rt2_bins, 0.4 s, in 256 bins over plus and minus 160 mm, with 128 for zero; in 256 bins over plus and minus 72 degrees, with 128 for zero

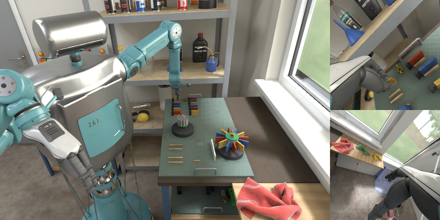R 390 -266 1178, 0 0 -100, 100 0 0, 96, tips 15 -12 123, 21 106 124, 4 106 125. L 60 665 847, 0 0 -100, 55 -84 0, 0, tips 15 -36 124, 16 -55 125, 7 -43 74. Base. Camera 770 -412 1541, -52 68 -52, 81 58 -6

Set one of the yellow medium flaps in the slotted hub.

0 128 128 128 128 128 128 0 128 128 128 128 128 128 128 128 128 128 128 132 128 128 128 254 128 124 126 129 132 127 128 128 124 128 128 128
